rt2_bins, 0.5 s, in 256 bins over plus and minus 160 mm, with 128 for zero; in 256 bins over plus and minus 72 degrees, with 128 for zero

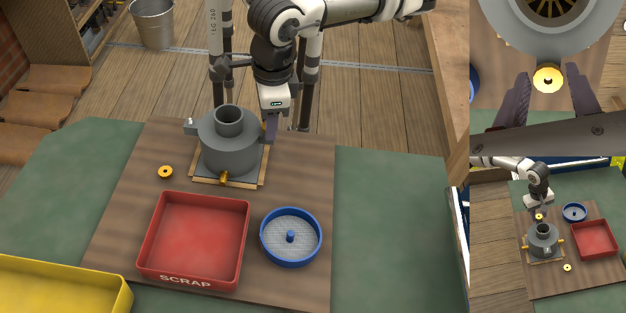R 671 17 127, 0 0 -100, -99 -15 0, 38. Camera 1198 7 665, -64 -7 -77, -7 100 -3

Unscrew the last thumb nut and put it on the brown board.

0 128 128 128 128 128 25 167
